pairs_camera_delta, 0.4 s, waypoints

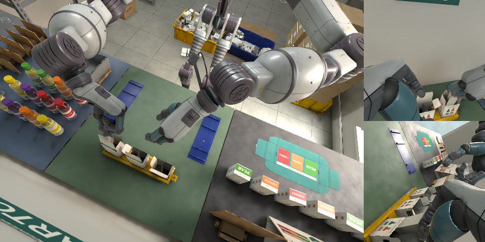R -236 37 558, -22 83 51, 97 24 3, 0, tips 22 48 153, 25 64 155, 9 54 91. L -80 17 519, -62 14 77, 40 -79 46, 30, tips 22 -23 153, 22 -93 154, 9 -54 93. Base. Camera 711, 12 -45 -88

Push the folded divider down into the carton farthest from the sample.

R: position x=-6 y=+21 z=+22 rotation rx=+4.9 ry=+1.5 rz=-2.1 thumb thumb_x=+1 thumb_y=+15 thumb_z=-5 index index_x=+2 index_y=-15 index_z=-6 middle middle_x=+0 middle_y=-1 middle_z=-6 | L: position x=+0 y=+0 z=+0 grip=+1 thumb thumb_x=+0 thumb_y=+0 thumb_z=+0 index index_x=+0 index_y=+0 index_z=+0 middle middle_x=+0 middle_y=+0 middle_z=+0
